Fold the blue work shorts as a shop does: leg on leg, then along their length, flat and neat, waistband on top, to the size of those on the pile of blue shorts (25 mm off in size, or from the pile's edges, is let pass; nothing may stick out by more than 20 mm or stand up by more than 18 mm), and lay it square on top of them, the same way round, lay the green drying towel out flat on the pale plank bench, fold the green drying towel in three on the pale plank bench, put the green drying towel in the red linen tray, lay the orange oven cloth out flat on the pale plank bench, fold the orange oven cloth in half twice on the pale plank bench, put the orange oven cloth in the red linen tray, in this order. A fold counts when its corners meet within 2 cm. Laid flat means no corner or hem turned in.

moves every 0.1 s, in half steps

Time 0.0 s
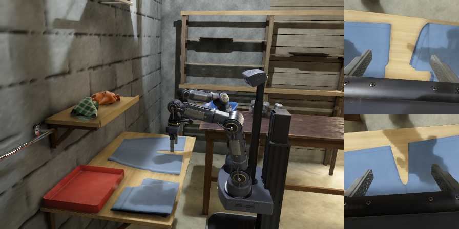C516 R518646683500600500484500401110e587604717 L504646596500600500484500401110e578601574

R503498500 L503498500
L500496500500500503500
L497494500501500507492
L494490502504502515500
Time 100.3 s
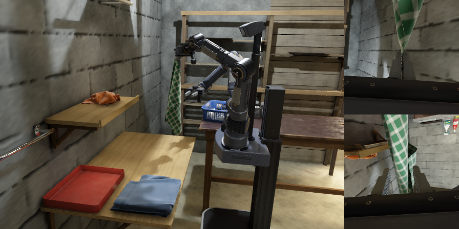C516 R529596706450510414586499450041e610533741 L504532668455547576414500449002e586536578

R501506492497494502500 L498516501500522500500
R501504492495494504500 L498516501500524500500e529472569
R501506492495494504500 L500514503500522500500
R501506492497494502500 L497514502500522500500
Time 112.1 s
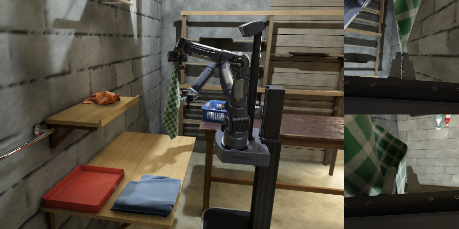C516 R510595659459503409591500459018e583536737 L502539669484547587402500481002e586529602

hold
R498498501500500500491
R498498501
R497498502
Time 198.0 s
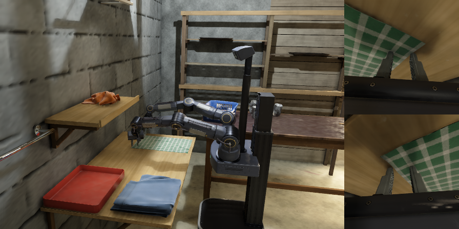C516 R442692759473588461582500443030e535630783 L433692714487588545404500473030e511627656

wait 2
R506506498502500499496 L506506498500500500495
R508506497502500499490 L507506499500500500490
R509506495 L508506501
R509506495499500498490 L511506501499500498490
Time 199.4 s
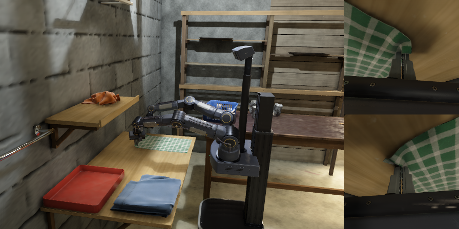C516 R444692757473588461582501443003e537627786 L436692715487588545404499473002e512623654

R508506497 L508506501
R506506498
hold
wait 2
R506500498502498499500 L507500499498500501500
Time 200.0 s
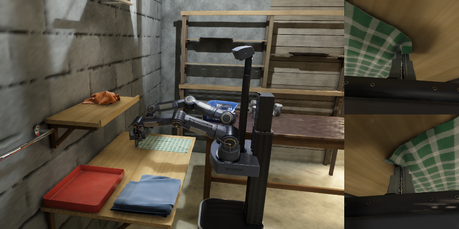C516 R444692757473588461582501443003e538627786 L436692715487588545404499473002e512623654

R506492498504498499500 L507494499497500502500
R508482497507498502500 L509482498494502505500
R509470495509496505500 L509470498492504506500
R516462498512496506500 L515462496491504507500
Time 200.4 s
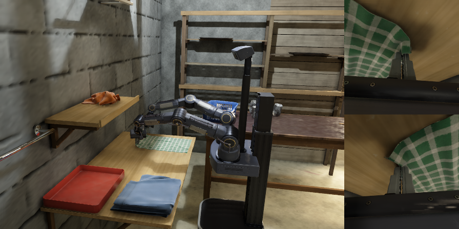C516 R445690757473589464583503444003e539623786 L437690715485589543403496474002e514618654

R520462497512496506500 L521462494489504509500
R525464496512496506500 L526462494490504510500
R531466494512496506500e525460509 L529464495490504510500
R534468491512496506500e526460507 L534470491490504510500
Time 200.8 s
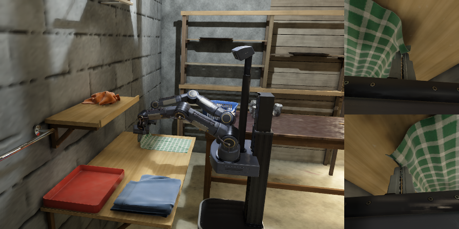C516 R450682756469591472585512448003e544613787 L442682714480591536403487478002e518608653

R535472493512498506500e528460506 L537472491489504509500
R538476493512498506500 L538476493491504507500
R538480493512496506500 L538480493491502507500
R539484492511496504500 L539484492492502509500
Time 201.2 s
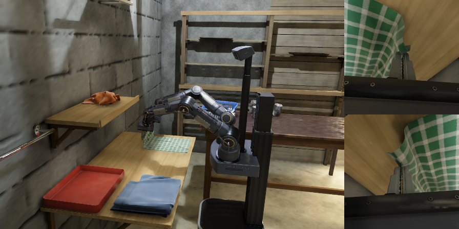C516 R457677755466592479585520451003e550604788 L449677713475592531404480481002e524598652

R541486490511496504500 L539484492492504509500
R544486491511496504500 L541486490492504506500
R544486491511498504500 L543488489492502506500
R544490491511498504500 L544490491491502507500
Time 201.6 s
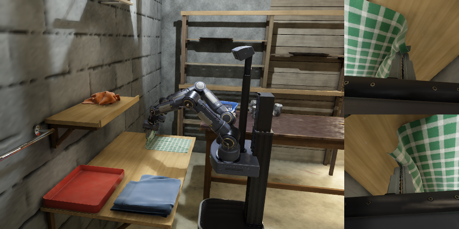C516 R465675753464592485585527455003e557596787 L457675711471592526405474485002e531590651

R544494491511496504500 L544492491491504507500
R544496491511496504500 L544496491491504507500
R544498491511498504500 L544500491492504509500
R544502491511498504500 L544502491492504509500
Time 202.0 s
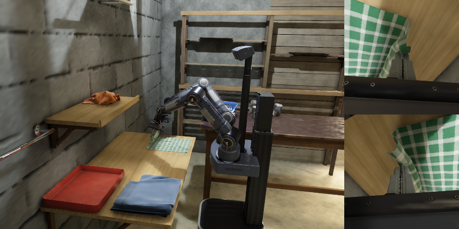C516 R474674751461592492585533459003e563589785 L466674710466592521406467489002e538583651

R544506491509496505500 L543504489491502507500
R544508491511496504500 L544508491491502507500
R545510492511496504500 L544510491491502507500
R542510492511498504500 L543512489492504506500
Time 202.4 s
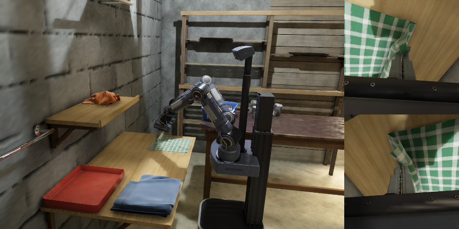C516 R482676750458591496585538463003e568584782 L474675708462591517408462492002e545578653

R541512490509498505500 L541512490492504506500
R538514490511496504500 L537514491492504509500e522488515
R535516493511496504500 L535516493490504510500
R533520494512496506500 L534522491489502509500
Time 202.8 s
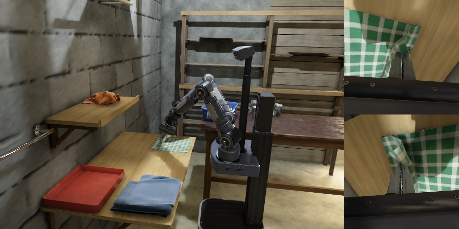C516 R490679748455589503584543469003e571580779 L482679706456589512410456498002e550576657

R531524494512498506500 L532524492489502509500
R528528493512498506500 L529526495492504509500
R523526494511498504500 L525526496492504509500
R518520496508498504500 L516520495494502505500
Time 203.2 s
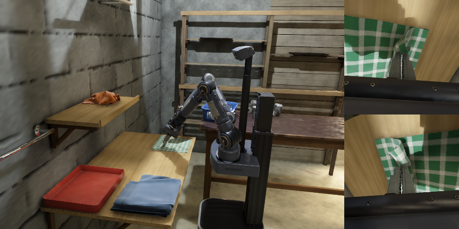C516 R495684747452587508583549473003e570578774 L487684705452587508413451502002e555575665

R513512497507498502500 L512514496495500504500
R509506498 L506506498
L504502499498500501500
hold
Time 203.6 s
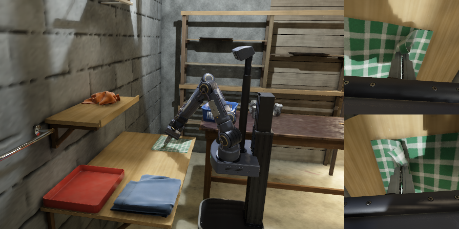C516 R497686746450586511583551476003e569578773 L489686705450586506414449504002e557575669

hold
R494492502501500502500 L494490499
R484484505 L487482503498500501500
R472472507503500500500 L474470506497502502500
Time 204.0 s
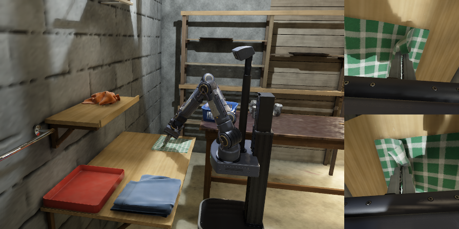C516 R496685747450586511583551476003e569578773 L488685705449586505414449504002e556575668

R466466509504498502500 L468464508497502502500
R462462510504498502500 L462458507497500502500
R462462510504498502500 L462460507497500502500
R461460508 L459458507
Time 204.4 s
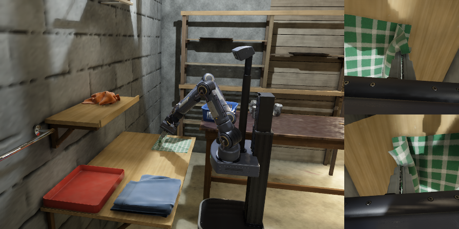C516 R487677749449585512583552479003e569578774 L479676707448585504415448506002e553575664

R459458507 L460456504500500503500
R459456507 L460456504
R459456507501500502500 L461456505
R459464507 L458466505
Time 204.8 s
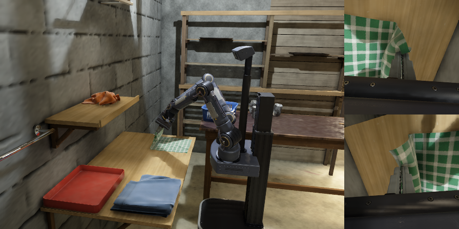C516 R478669750449585513582553479003e569579775 L471668709447585504415447506002e551576661

R457474506 L457474506
R455492508 L455494505
R455506508e463526504 L457506506
R462516507e464526503 L461516505
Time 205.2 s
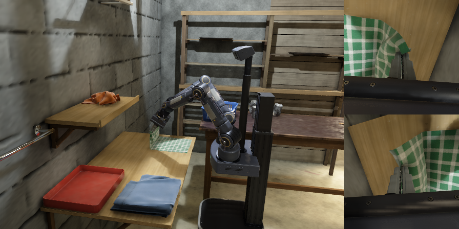C516 R470667752449585513582553479003e564583775 L463667710448585504415447506002e545579662

R471516505e471522502 L470514504
R487508503 L486508501
hold
hold
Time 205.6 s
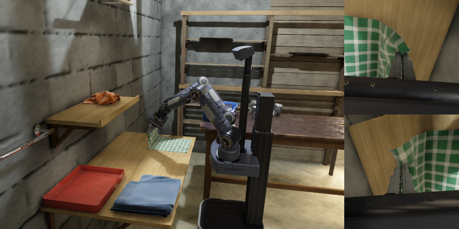C516 R466670752449585513582553479003e560585775 L458669711447585504415447506002e542582663

R502500499
L502500499
hold
hold
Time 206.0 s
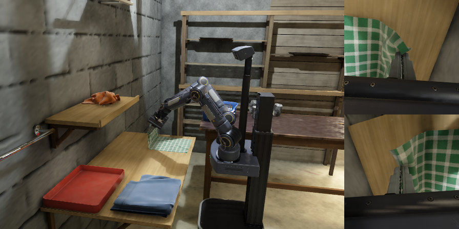C516 R466670752449585513582553479003e560585775 L458669711447585504415447506002e542582663

R506498501 L506498498
R512498498 L512498496
R519498498 L521500494
R526500497 L528504493
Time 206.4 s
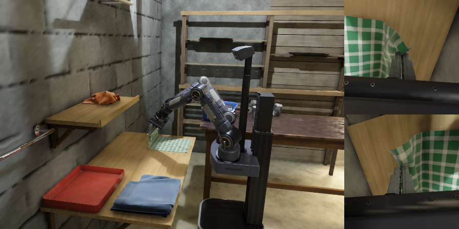C516 R468670752449585513582553479003e561585775 L461669710447585504415447506002e543581663

R530502496 L533506494
R536506494 L536510494
R535512493 L535516493
R533520494 L532522492
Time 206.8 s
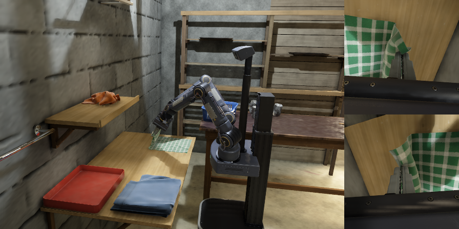C516 R475672751449585513582553479003e565582775 L468672709447585504415447506002e547578663

R532528492 L531526491
R531532494 L531530491
R531532494 L532532492
R532534495 L531532494
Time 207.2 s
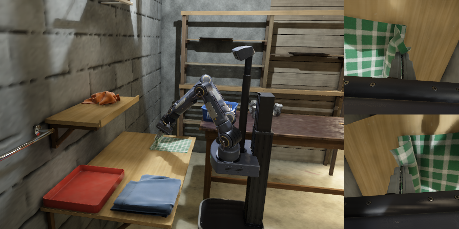C516 R481679750449585513582553479003e565581774 L474679708447585504415447506002e549578665

R531530494 L531532491
R532530492 L531530491
R532528492 L532528492
R533528494 L532528492
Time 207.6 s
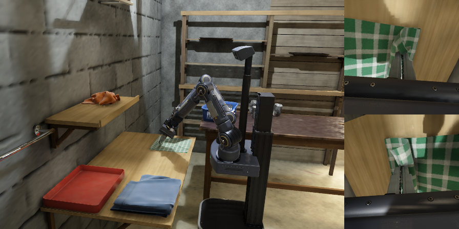C516 R487685748449585513582553479003e565581772 L480685706447585504415447506002e552577670

R531526494 L529526492
R526524494 L528522493
R522518495 L523518494
R518512496 L516514495
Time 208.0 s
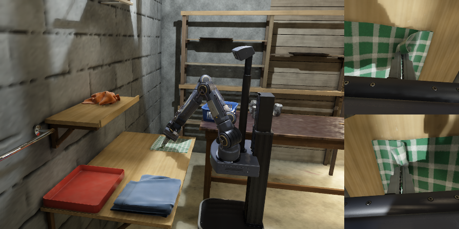C516 R492690747449585513582553479003e564581771 L485689705447585504415447506002e555578675

R510508497 L509508495
R504504499
hold
L502498499
R502498499500502500508 L502498499500500500508
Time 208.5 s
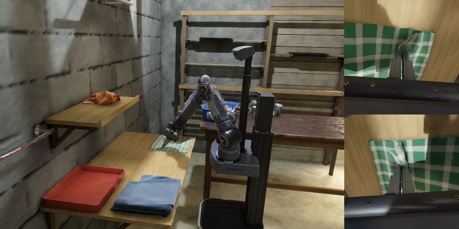C516 R493691747449585513582553479003e563581771 L486690705447585504415447506002e556578676

R503498500 L503500498
R504500499501500502515 L506500498500500500516
R509500498500500497500 L509500498500502497500
R512500496499500493500 L512502498499500493500
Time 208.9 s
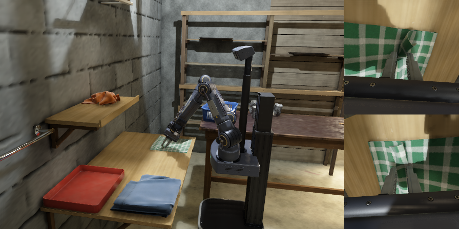C516 R494691747449585513582552479018e563581771 L487691705448585504415448507018e556578675

R512500496497500490500 L510500497498500488500
R512500498497500487505 L512500498500500487505
R510498500496500485500 L510500497499500486500
R512500498496500485500 L510498497499500486500
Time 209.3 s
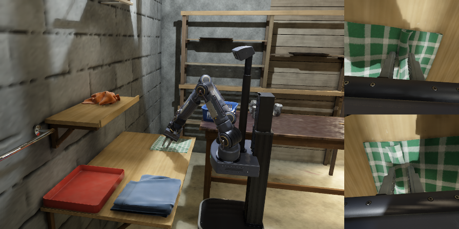C516 R496691747457590511587545477023e564581772 L489691704456589503411455507023e551578668

R509498498497498487500 L508496497499500486500
R507498499497498490500 L508498497500500490500
R504498499498500494500 L503498498501500494500
hold
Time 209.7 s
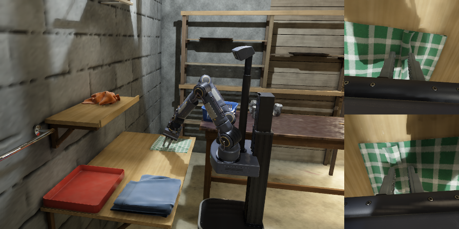C516 R497691747463593509590538477023e564582775 L490691704462592503408462507023e548578663

hold
hold
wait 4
R503490500499500496500 L500492497499502496500
R503484500498498491500 L500484497498502491500
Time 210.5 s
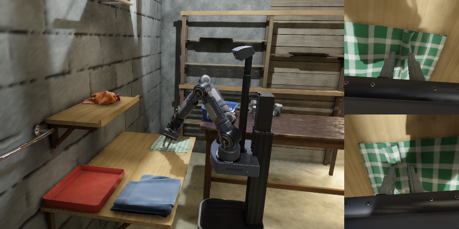C516 R497691747464593509590537477023e564582775 L490691704463593503408463507023e547578662

R501478502496498485500 L499478496498502484500
R498478504495496481494 L499478496499502480493
R495480507495496478500 L495482494498504478500
R489486509495494478487 L491486495498506478487
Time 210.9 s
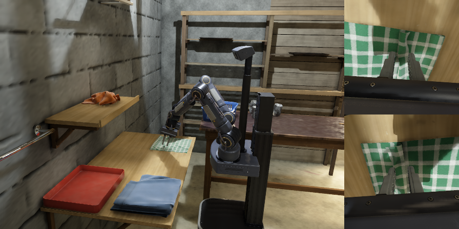C516 R496686748476597506594525478016e565584779 L489686703475597502404475510022e543580655

R483490511497494480500 L483490495498506478500
R476492514497494480497 L475492494498506478497
R467494519495494478500 L468494492498506478500
R462494520497496480495 L465496492497504480495
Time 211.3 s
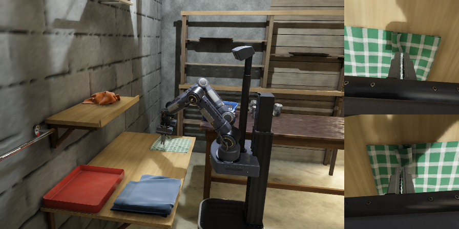C516 R491685751491600502598510482003e559590781 L484685702491600502402490515004e536585653

R467496519496496482500 L467496493496504482500
R474498513497496490500 L476498496498502488500
R486500508498498494500 L488498497
L497498500500500497500
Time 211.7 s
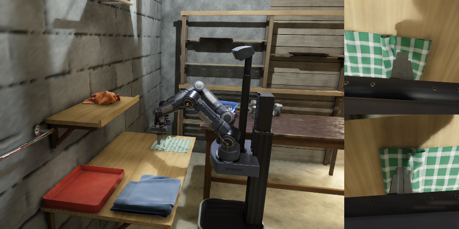C516 R486685754500600500599500484000e553596782 L478684701500600500401500516000e531591653

R502498499 L502498499
hold
hold
hold
R502504499 L503504500
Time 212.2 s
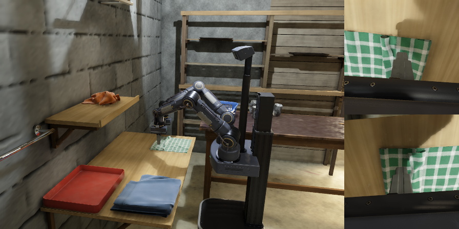C516 R486685754500600500599500484000e553596782 L478684701501600500401501516000e530591653

R500510497 L504510502
R501518494 L504520502
R502524493 L505524503
R502526493 L507528502
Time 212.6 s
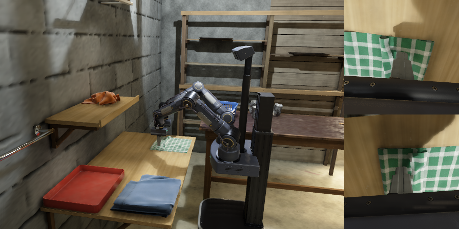C516 R485687754500600500599500484000e551597781 L479687702500600500401500516000e529592654

R501526494 L507526502
R501520494 L504522502
R502516496 L503514500
L503508500
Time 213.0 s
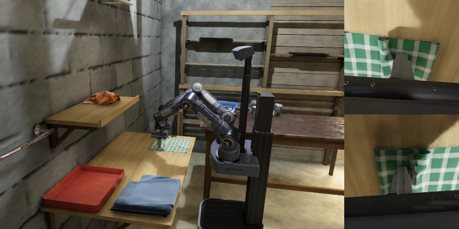C516 R485693753500600500599500484000e550599781 L479693702501600500401500516000e528594655

hold
hold
hold
R502498499501500502510 L502498499500500500510
L502498499500500500509
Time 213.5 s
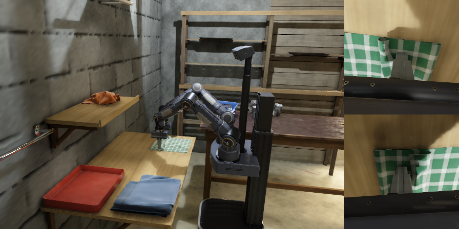C516 R485693752500600500599500484000e550599781 L480693702501600500401501516000e528594655

R502498499500500500500
hold
hold
hold
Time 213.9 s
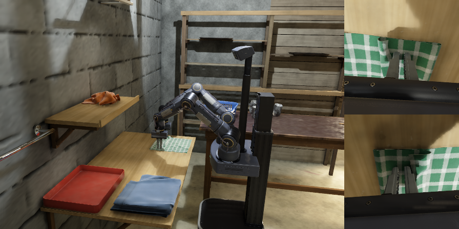C516 R485693752500600500599500484010e550599781 L480693702501600500401501516008e528594655

R504498499500500500509 L504500499500500500508
R509500498 L506500498
R513498497500500500510 L510498497500500500517
R513498497 L513498497
